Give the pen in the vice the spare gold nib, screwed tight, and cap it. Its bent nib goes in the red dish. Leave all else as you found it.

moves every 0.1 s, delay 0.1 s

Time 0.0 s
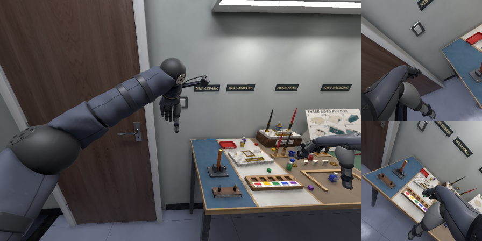C521 R606571319500600500481500598096t515488623i521606624m504606625r487607622l472604602e637576244 L494552361500600500519500402096t515512623i521394624m504394625r487393622l472396602e439537293

hold
R500497500 L500497500
R500490500e500491500 L500490500e500491500
R500482500e500482499 L500482499e499482500
R499476499e500477500 L499476499e500477500
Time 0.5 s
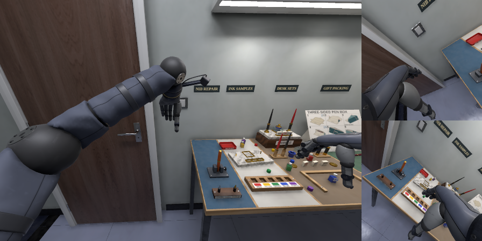C521 R606570319500600500481500598096t515488623i521606624m504606625r487607622l472604602e637577244 L494551361500600500518500402096t515512623i521394624m504394625r487393622l472396602e439538293

R499474499e500476502 L499474499e502476499
R500476500e500478502 L500476500e501478499
R500479500e500479500 L500479501e500479500
R500482500e500481498 L500483500e498481501
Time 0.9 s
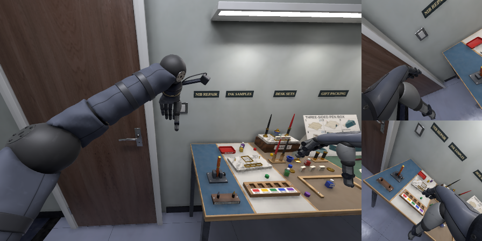C521 R606569319500600500481500598096t515488623i521606624m504606625r487607622l472604602e637576245 L494550361500600500518500402096t515512623i521394624m504394625r487393622l472396602e440537293

R500489500e500486497 L500490500e497487501
L499497500
hold
hold
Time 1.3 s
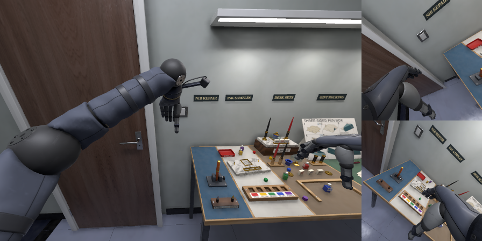C521 R606571320500600500481500598096t515488623i521606624m504606625r487607622l472604602e637576244 L494552362500600500519500402096t515512623i521394624m504394625r487393622l472396602e439537293

hold
hold
R499499499 B504500498
B516500493
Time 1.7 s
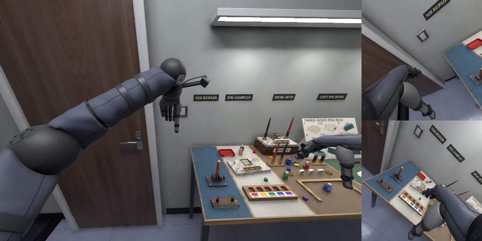C521 R606571319500600500481500598096t515488623i521606624m504606625r487607622l472604602e637576244 L494552362500600500519500402096t515512623i521394624m504394625r487393622l472396602e439537293

B531500486
B545499480
B552499476
L501503505 B553499477
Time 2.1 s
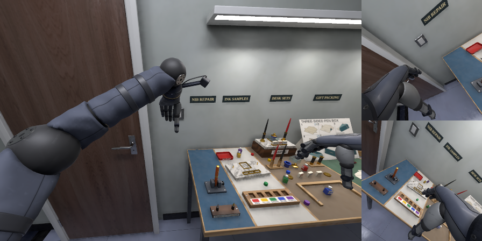C521 R606570320500600500481500598096t515488623i521606624m504606625r487607622l472604602e637576243 L494551362500600500519500402096t515512623i521394624m504394625r487393622l472396602e439537290

R501500499 B548499479
L501497495 B537499483
R500498495 B521500490
L499497495
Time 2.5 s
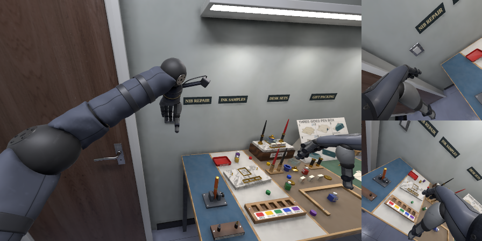C521 R606571319500600499481501598096t515488623i521606624m504606625r487607622l472604602e637576242 L494552361500600500518500402096t515512623i521394624m504394625r487393622l472396602e439537290

hold
hold
hold
hold
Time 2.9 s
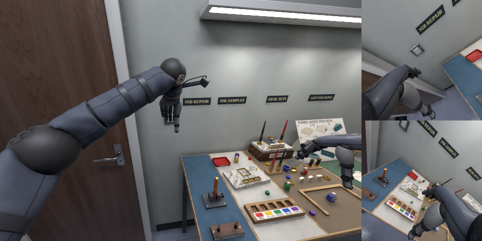C521 R606570319500600500481500598096t515488623i521606624m504606625r487607622l472604602e637576245 L494551362500600500518500402096t515512623i521394624m504394625r487393622l472396602e439537294

hold
Rr500499500
Ri501500500m501500500r500482501l500495503
Ri502500500r501452490l503467506
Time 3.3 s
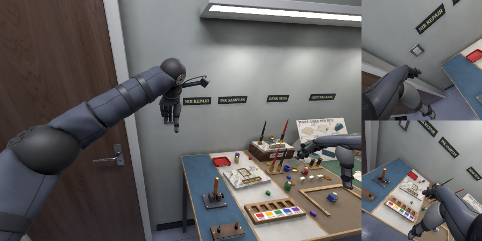C521 R606571319500600500481500598096t515488623i521606624m504606625r487606622l472604602e637576244 L494552362500600500519500402096t515512623i521394624m504394625r487393622l472396602e439537293

Ri502500500m502500500r502438461l507440489
Rr502456449l507443460
Rl502471455
Rr501498481
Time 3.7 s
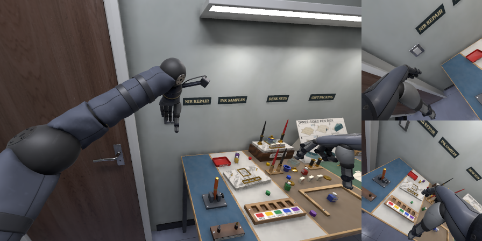C521 R606571319500600500481500598096t515488623i523606624m506606625r489541579l478539580e637576244 L494552362500600500518500402096t515512623i521394624m504394625r487393622l472396602e439537293

Rl501501489
R499501500t500503501i501494501m500497500r500500495l501500495 L500500499t500497501i500503501m500503500r500503500l500502501
R499508508500501500500t500511501i500485501m500488500 L503506500499502496500t500489501i500511501m500512500r500512500l500509504
R499517516500503500500t500511501i500486501m500488500 L506513500497503490500t500488501i500511501m500512500r500512500
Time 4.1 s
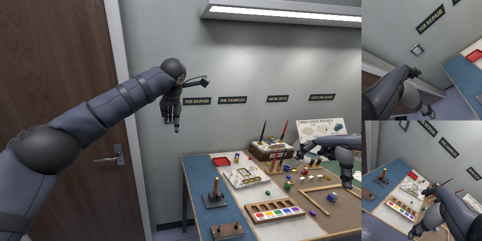C521 R606571320500600500481500598096t515489624i524601625m506604625r490540567l479539560e637576244 L494552361501600500518500402096t515511624i521396625m504396625r488395622l472397603e439537293

R497526524500504501500t500512500i500489500m500488500 L508518499495505486500t500488500i500512500m500512500r500512500
R496531529500504500500t500511500i500489500m500488500 L509521499495506484500t500489500i500511500m500512500r500512500l501507503
R497533531500505500500t500513500i500489500m500488500 L510523499495506483500t500488500i500511500m500512500r500512500l501514503
R497533531501505500500t500513500i500489500m500488500 L511523499495506483500t500487500i500511500m500512500r500512500l500519503
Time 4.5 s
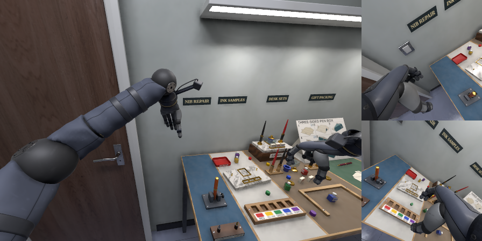C521 R605583330500600499487501599065t515505624i523584626m506588625r490540566l479539559e637576244 L499560361521597493509491401067t515494624i521413626m504412625r488412622l472407608e434545295

R497533530501505500500t500512500i500488500m500488500 L511523498496505482500t500489500i500511500m500512500r500512500l500514501
R497532529501505500500t500510500i500488500m500488500 L511523498497505482500t500498500i500502500m500501500r500505500l500503500
R497527525501504500500t500509500i500494500m500488500 L511523498497505482500t501482497i500510499m500505499r500505500l500501500
R498521520501503500500t500509500i500495500m500495500 L511524499497505482500t500497500i500504500m500503500r500502500l500501500
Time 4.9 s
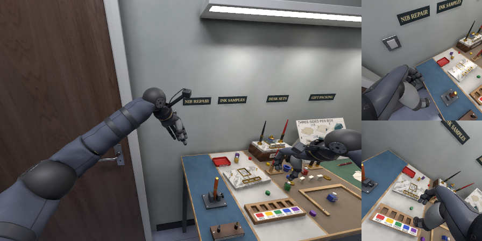C521 R603597343500600500494500600036t515519624i523570626m506572625r490540566l479539559e637572248 L505570360545588485498484401047t515484625i521422626m504422625r488424622l472423609e427559296

R499512511t500503500m500496500 L511524498497505482500t499500500i500501500m500502500
R500504504t500504500 L512524498497505482500t499505501i500499500m500502500e491534495
R500500500t500505499i500496499m500496499 L512524498498505482500m500501500e493536493
Rt500502500i500499500m500499500 L512523497499504482500
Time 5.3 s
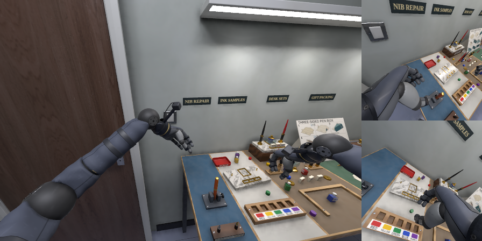C521 R603601347499600500496500600026t515526625i523566626m506567625r490540566l479539559e637569251 L511580359566572477486482403039t515480624i521426625m504426625r488426622l472424609e424575295

L511524498498504481500
Ri500502500 L511525499498504481500
L512525498499503482500
L513525497499502482500
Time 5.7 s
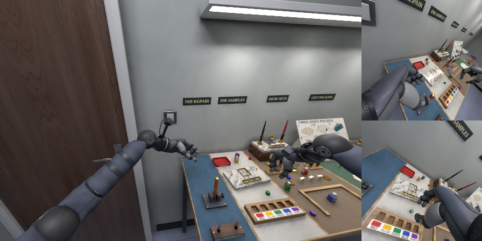C521 R603601347500600500496500600024t515527624i523566625m506566625r490540566l479539559e637570251 L517590358581551471475486404038t515480624i521427625m504427625r488426622l472424609e424592291

L513525497499502481500
L513525498500502481500
L515526498500502481500
L517528496499501482500
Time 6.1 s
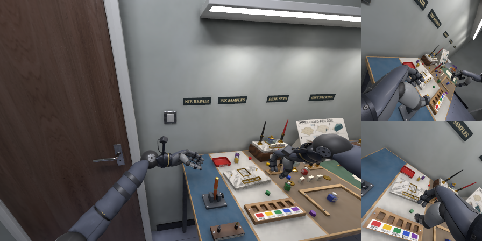C521 R603601347500600500496500600024t515527625i523567625m506566625r490540566l479539559e637570251 L523599357591526468469493405038t515480624i521427625m504427625r488426622l472424609e429609285

L524531493499501484500e526527483
L529533491500500488500e523518488
L527527491500500493500e515509493
L521519492e508502498
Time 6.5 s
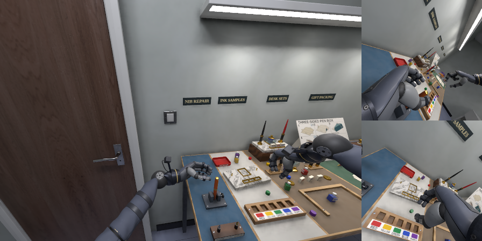C521 R603601347500600500496500600024t515527625i523567625m506566625r490540566l479539559e637570251 L534612354594506467467499406038t515480624i521427625m504427625r488426622l472424609e440620278

L515513494e504499501
L512510495e502498501
L507506497e501499501
L503502499e500499501
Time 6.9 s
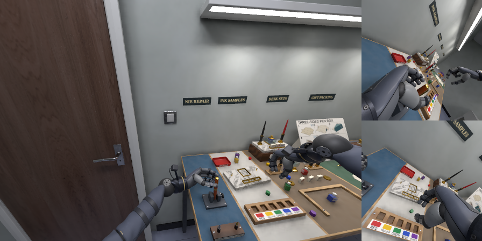C521 R603601347500600500496500600024t515527625i523567625m506566625r490540566l479539559e637570251 L540618352594505467467500406038t515480624i521427625m504427625r488426622l472424609e443621278

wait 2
L499500500
hold
L499500500t500495500i500505500m500505500r500505500l500504500
L498501501
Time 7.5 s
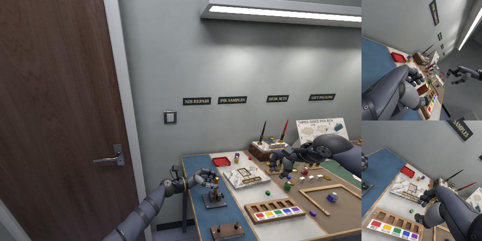C521 R603601347500600500496500600024t515527625i523567625m506566625r490540566l479539559e637570251 L540618352594505467467500406038t515480624i521427625m504427625r488426622l472424609e443620278

L498501501t500495500i500505500m500505500r500505500l500504500e497497502
Lt500496500i500505500m500505500r500505500l500505500e495496503
Lt500496500i500505500m500505500r500505500l500505500
Lt500496500i500505500m500505500r500505500l500505500
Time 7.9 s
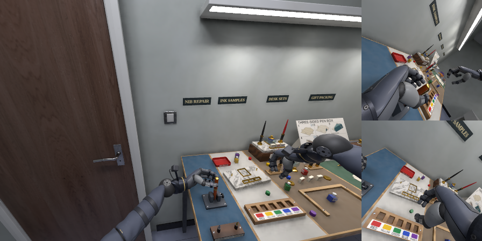C521 R603601347500600500496500600024t515527625i523567625m506566625r490540566l479539559e637570251 L540618352594505467467500406027t515474624i521433625m504433625r488432622l472429609e442619279

L500500500t500496500i500505500m500505500r500505500l500506500
Lt500496500i500505500m500505500r500505500l500506500
Lt500496500i500505500m500505500r500505500l500506500
Lt500501500i500505500m500502500r500505500l500506500
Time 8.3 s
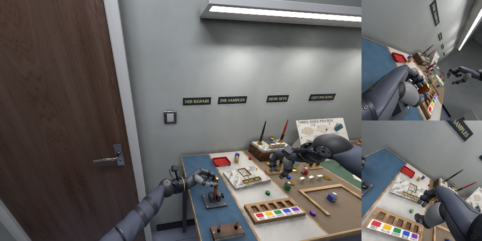C521 R603601347500600500496500600024t515527625i523567625m506566625r490540566l479539559e637570251 L540618352594505467467500406016t515470625i521439625m504439625r488439622l472437610e442619279

Lt501492498i500504499m500502499r500505500
Lt503474490i499512495m500506497r500504498
Lt505459479i499520490m500511494r501507497
Lt506456475i499523488m501513494r501508497
